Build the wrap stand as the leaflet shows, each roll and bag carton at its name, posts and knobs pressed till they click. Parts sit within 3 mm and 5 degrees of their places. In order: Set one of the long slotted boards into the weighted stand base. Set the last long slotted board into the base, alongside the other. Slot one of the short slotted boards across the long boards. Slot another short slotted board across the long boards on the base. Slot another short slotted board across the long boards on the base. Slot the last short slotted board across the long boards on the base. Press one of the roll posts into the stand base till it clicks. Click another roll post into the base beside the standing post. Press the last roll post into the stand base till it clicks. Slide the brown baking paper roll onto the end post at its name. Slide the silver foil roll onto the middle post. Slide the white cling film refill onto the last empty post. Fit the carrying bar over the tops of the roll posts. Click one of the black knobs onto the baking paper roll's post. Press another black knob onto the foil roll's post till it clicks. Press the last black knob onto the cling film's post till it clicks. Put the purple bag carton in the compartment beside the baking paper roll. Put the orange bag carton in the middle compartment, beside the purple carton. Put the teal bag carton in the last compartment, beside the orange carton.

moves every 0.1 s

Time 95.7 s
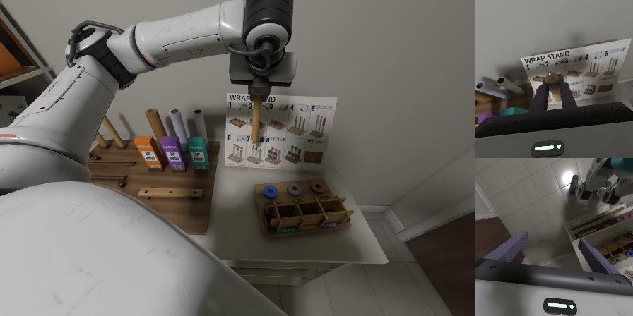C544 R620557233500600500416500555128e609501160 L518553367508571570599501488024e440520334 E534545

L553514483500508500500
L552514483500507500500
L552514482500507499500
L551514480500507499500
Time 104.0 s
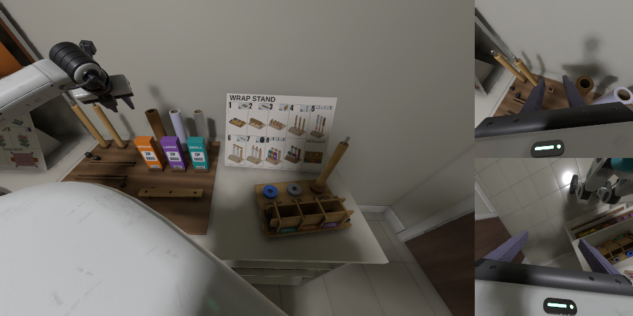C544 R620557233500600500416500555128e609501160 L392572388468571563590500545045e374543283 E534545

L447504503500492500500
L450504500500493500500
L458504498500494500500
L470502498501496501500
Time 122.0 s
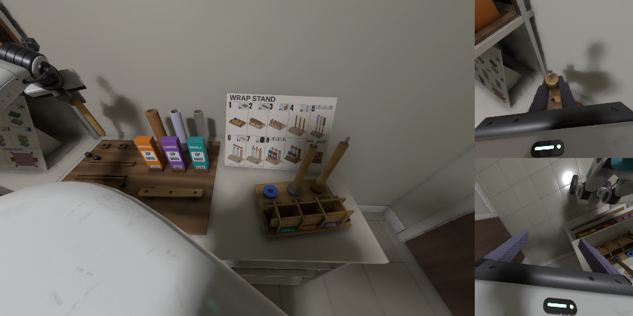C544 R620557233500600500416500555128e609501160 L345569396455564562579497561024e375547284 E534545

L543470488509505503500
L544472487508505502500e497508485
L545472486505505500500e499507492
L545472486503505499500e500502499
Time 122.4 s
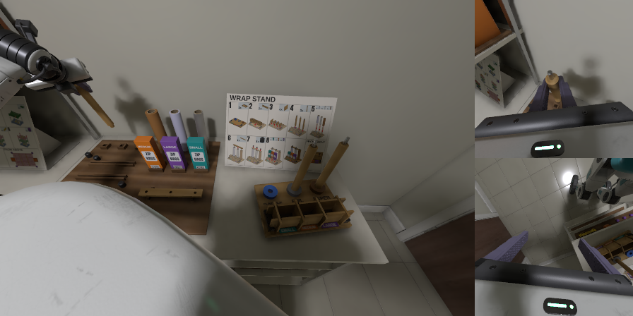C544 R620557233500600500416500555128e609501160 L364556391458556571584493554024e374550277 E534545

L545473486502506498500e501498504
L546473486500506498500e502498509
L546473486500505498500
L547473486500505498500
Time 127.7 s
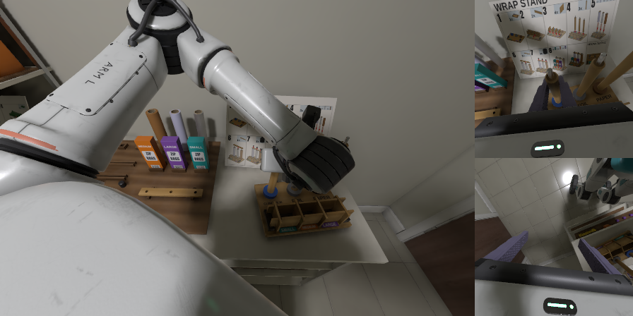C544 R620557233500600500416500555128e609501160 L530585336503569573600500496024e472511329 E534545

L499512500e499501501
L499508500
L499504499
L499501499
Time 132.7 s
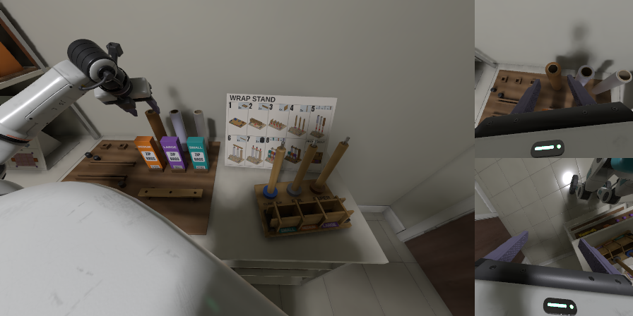C544 R620557233500600500416500555128e609501160 L414575385484577562597500525068e379553291 E534545

L498510508
L497514511
L497515512
L497515513500500500497
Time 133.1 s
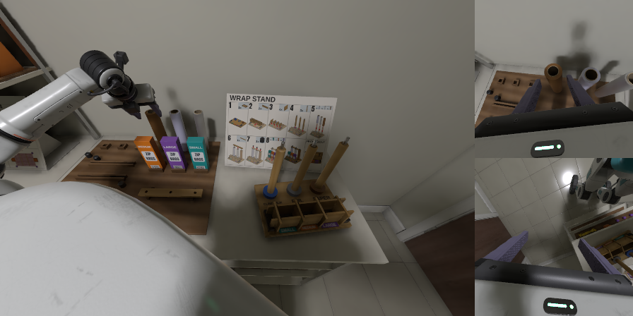C544 R620557233500600500416500555128e609501160 L413581390484577562597500525062e379552292 E534545

L497515513
L497516513501500500497
L497516513
L498515512500500500496e500490504
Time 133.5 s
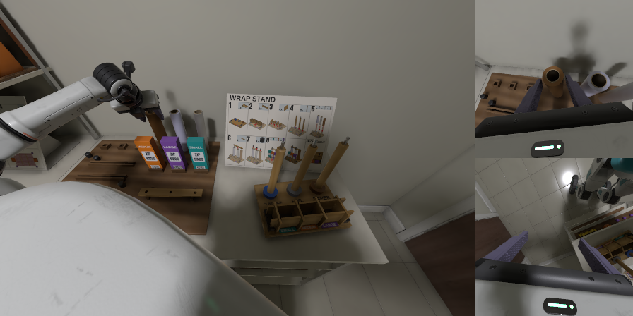C544 R620557233500600500416500555128e609501160 L411588396484577562597500525055e379550293 E534545

L498515512e501487506
L498513510e501489505
L498510508501500500497
L499506505
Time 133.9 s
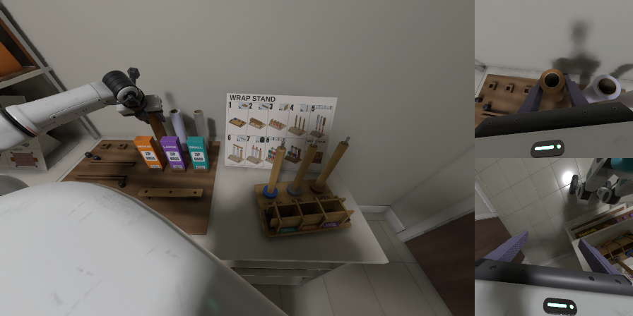C544 R620557233500600500416500555128e609501160 L411593400483576562597500525052e380545295 E534545

L499502502500500500497
L500500501
L500500500500500500497
L500500500
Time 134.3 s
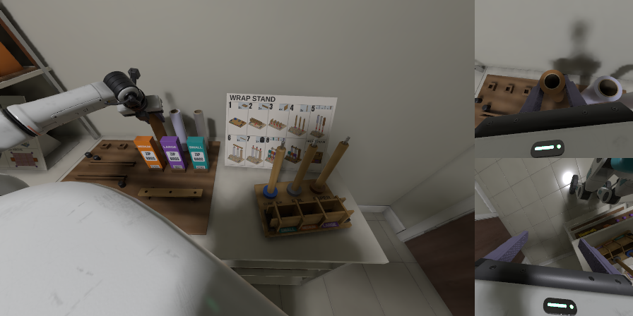C544 R620557233500600500416500555128e609501160 L410593400483576562597500525046e380545296 E534545

L500500500500500500497
L500498500
L500490500500500500497
L500480500
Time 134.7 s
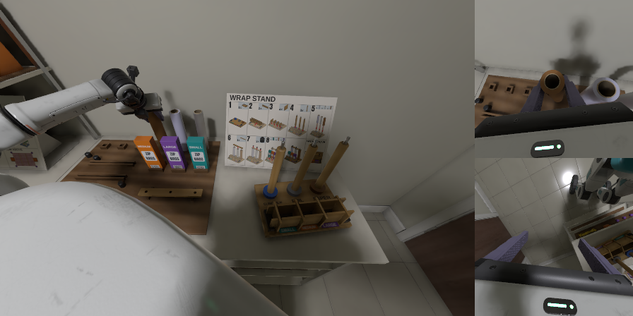C544 R620556233500600500416500555128e609501160 L410591400484577562597500525044e380545296 E534545

L501471499500500500497
L503465499
L506458498500501501497
L510453496
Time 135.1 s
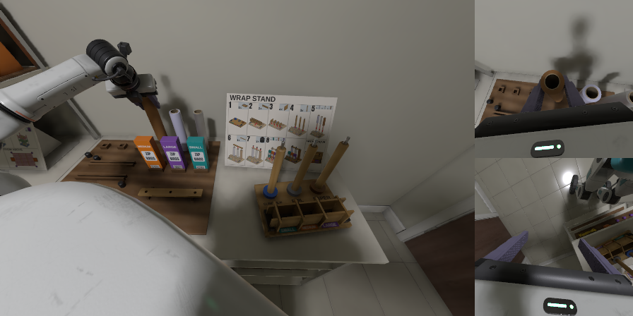C544 R620556233500600500416500555128e609501160 L412574399484576562597501524043e381543297 E534545

L513448495500501500500
L514447495500501500500
L514447495500502500500
L514448496
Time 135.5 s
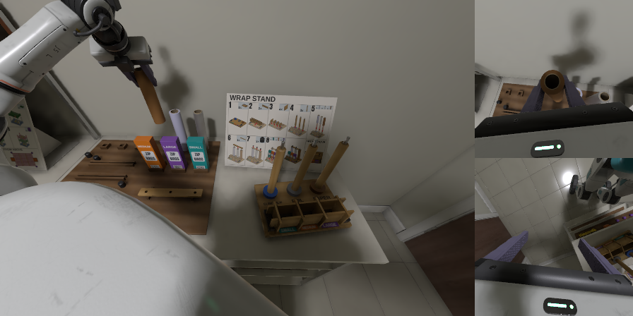C544 R620557233500600500416500555128e609501160 L418554397485577563597501522043e384536304 E534545

L513456496500501500500
L513465495500501500500
L518477493500502500500
L527486490501503500500e506486504
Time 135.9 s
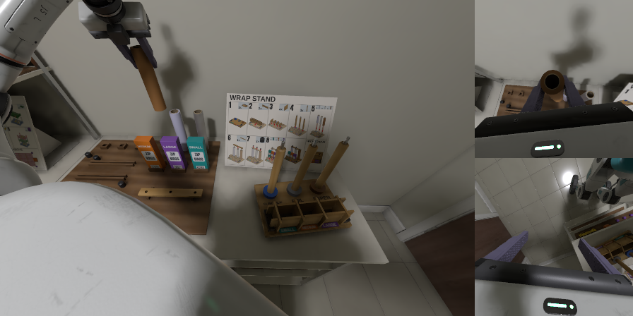C544 R620556233500600500416500555128e609501160 L426538394487577563598500519043e389529309 E534545

L539492486501505500500
L547493483500506500500
L551495481500506500500
L553494481500506500500
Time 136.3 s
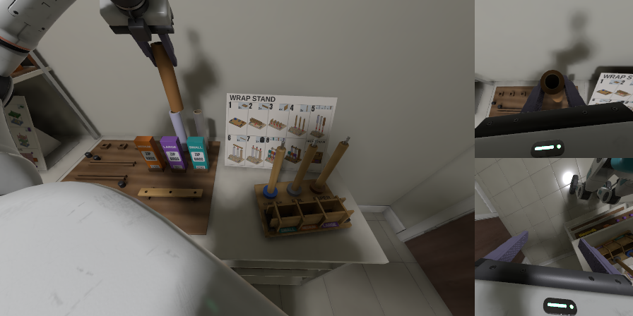C544 R620557233500600500416500555128e609501160 L447535387492576564599501511043e394522312 E534545

L553494481500506500500
L553495481500506500500
L552495480499506500500e524477510
L552494480499506500500e526475509
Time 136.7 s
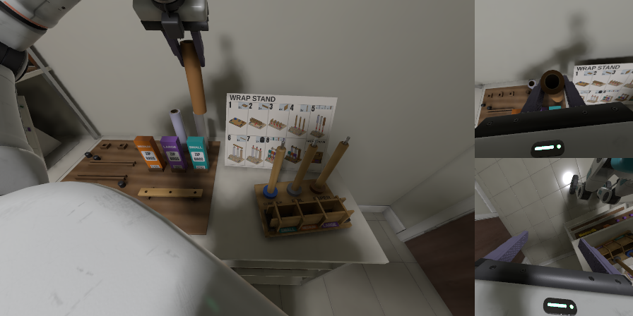C544 R620556233500600500416500555128e609501160 L470532379498576564600501503043e404512318 E534545

L552493481500506499500e529477509
L553494481500506499500e531479508
L552495480500506500500
L552494480500506500500
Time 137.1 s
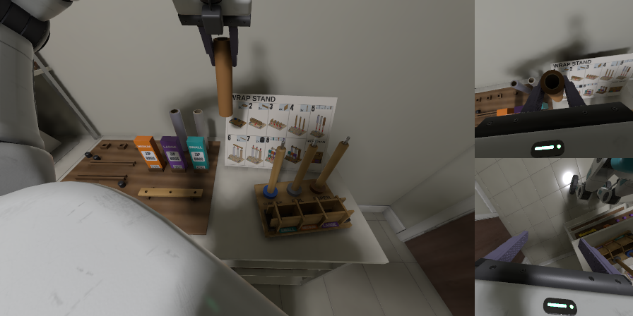C544 R620556233500600500416500555128e609501160 L493530370503576564600501494043e418503322 E534545

L552494481500507500500
L553494481500507499500
L553495480500506499500e539483499
L552494480500506500500
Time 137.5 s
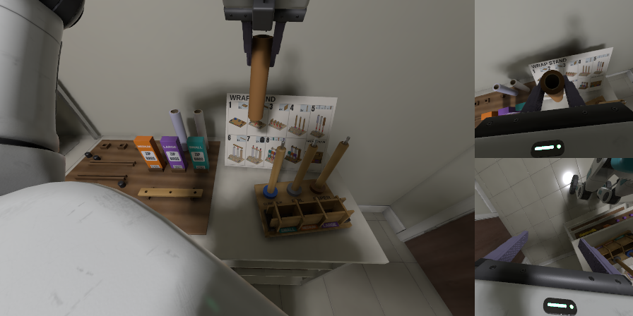C544 R620556233500600500416500555128e609501160 L517527362509577564599501485043e435495323 E534545

L552494480500506500500
L552494481500506499500
L552494481500507499500
L552494480501507500500
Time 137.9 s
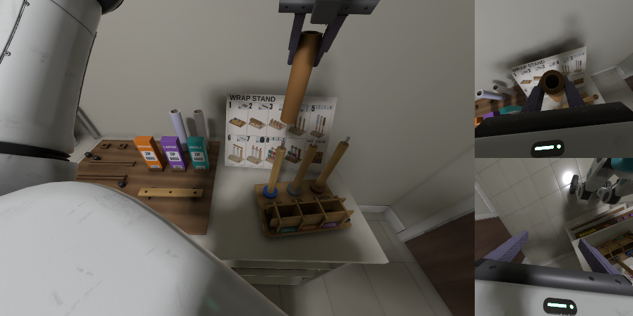C544 R620556233500600500416500555128e609501160 L540525354515577562597501475043e454491321 E534545

L552494480501506500500
L552494480500506499500
L552494480500506499500
L551495481500506499500
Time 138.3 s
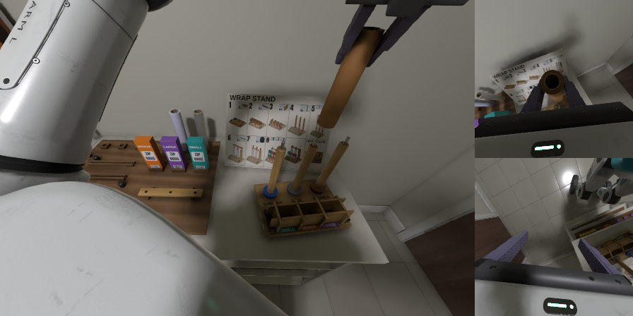C544 R620556233500600500416500555128e609501160 L563522345521577561594501467043e475490314 E534545

L544498483501506499500
L534503487501505500500
L520509493
L508513498
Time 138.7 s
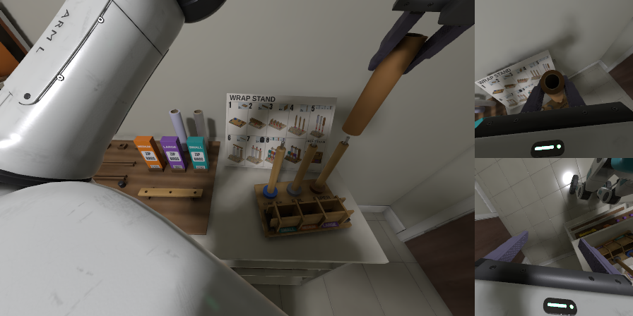C544 R620557233500600500416500555128e609501160 L576525341524577560593501462043e487492308 E534545

L501509500
hold
hold
hold
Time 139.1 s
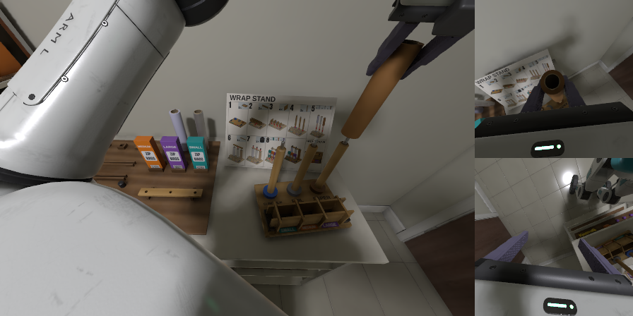C544 R620557233500600500416500555128e609501160 L576527341524576560593501462043e487492309 E534545

L500501500500501499500
L500503501499501499500
L500505500e498499501
L500508500
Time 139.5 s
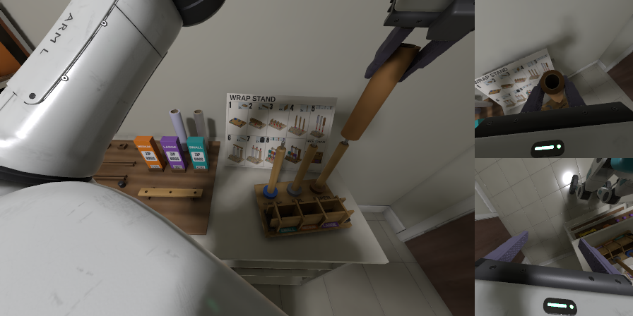C544 R620557233500600500416500555128e609501160 L576528341525577559592500461043e486492310 E534545

L500511500
L500516500
L500522500
L500528500
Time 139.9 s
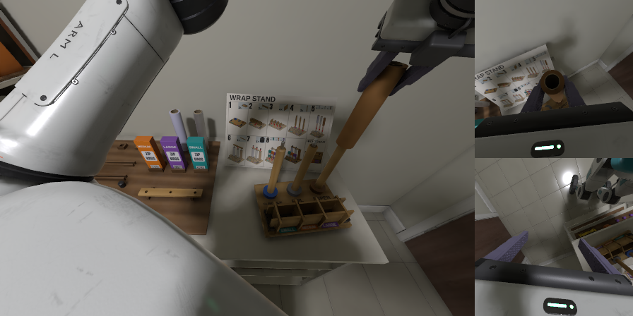C544 R620557233500600500416500555128e609501160 L576537341525577559592500461043e485495312 E534545

L500530500
L500531500
L499531500
L500530500
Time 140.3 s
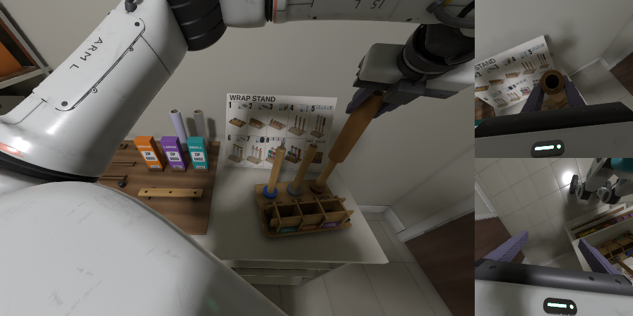C544 R620557233500600500416500555128e609501160 L576550341525577559592500461043e485499316 E534545

L500530500
L500531499
L500531499
L500530500
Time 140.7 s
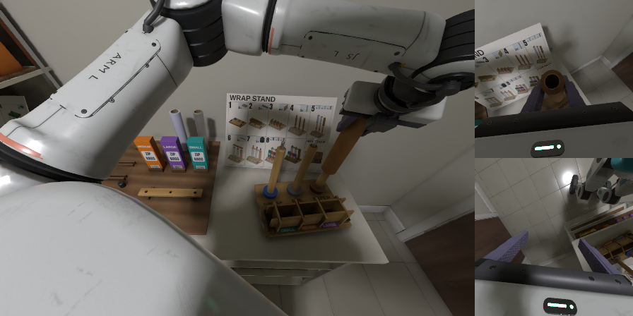C544 R620557233500600500416500555128e609501160 L576564341525577559592500461043e486505318 E534545

L500530500
L500530500
L500529499
L499527499e504508501
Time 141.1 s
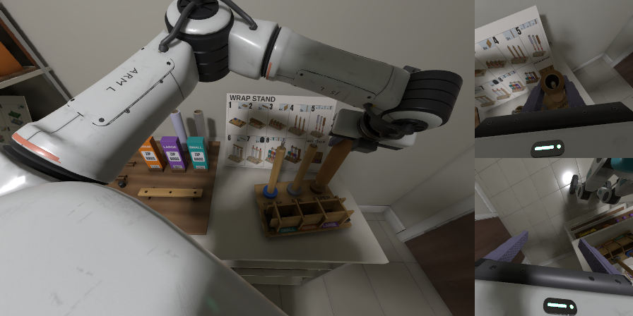C544 R620557233500600500416500555128e609501160 L576577341525577559592500461043e488511320 E534545

L500522500e504506500
L500518500e503508501
L500515500
L500512499
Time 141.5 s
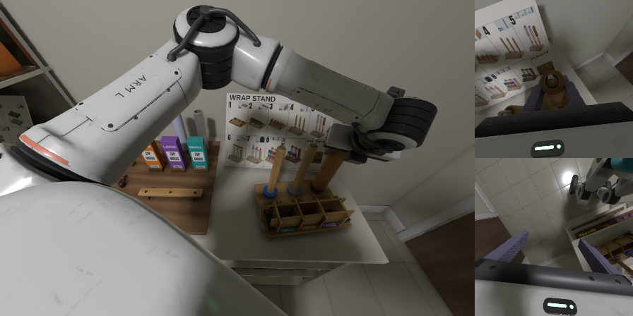C544 R620556233500600500416500555128e609501160 L576585341525577559592500461043e489514321 E534545

L499507500
L499503500
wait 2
L500502500500500500521
hold
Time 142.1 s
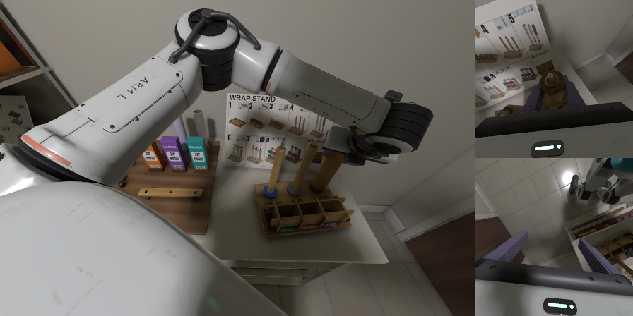C544 R620556233500600500416500555128e609501160 L576586341525576559592500461043e489515321 E534545

hold
hold
hold
hold
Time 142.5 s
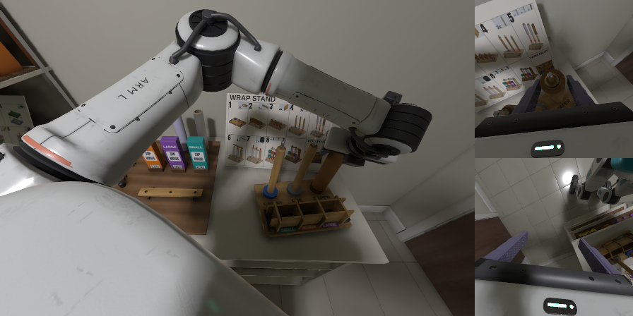C544 R620556233500600500416500555128e609501160 L576586341525576559592500461064e489515321 E534545

L498495497
L496487492
L494479486
L492475481
